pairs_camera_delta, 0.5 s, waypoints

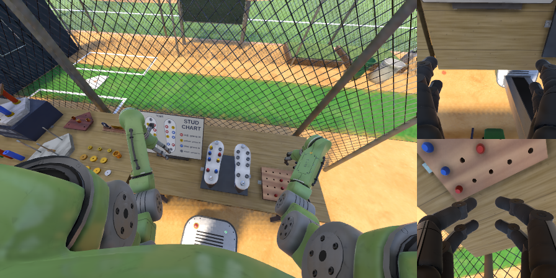R 502 145 832, 9 46 88, -82 -47 33, 24, tips 18 -20 146, 18 20 146, -18 20 146, -18 -20 147. L -281 69 718, 0 56 83, 98 15 -10, 126, tips 18 74 147, 18 -74 147, -18 -74 147, -18 74 147. Base. Camera 917, 0 -56 -83

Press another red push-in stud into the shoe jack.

R: position x=+77 y=+55 z=+47 rotation rx=+1.3 ry=+7.1 rz=+9.0 grip=-1 thumb thumb_x=+0 thumb_y=+0 thumb_z=+0 index index_x=+0 index_y=+0 index_z=+0 middle middle_x=+0 middle_y=+0 middle_z=+0 ring ring_x=+0 ring_y=+0 ring_z=+0 | L: position x=+0 y=+0 z=+0 rotation rx=+0.0 ry=-0.1 rz=+0.1 | base forward=+0 left=+0 turn_left=+0.0
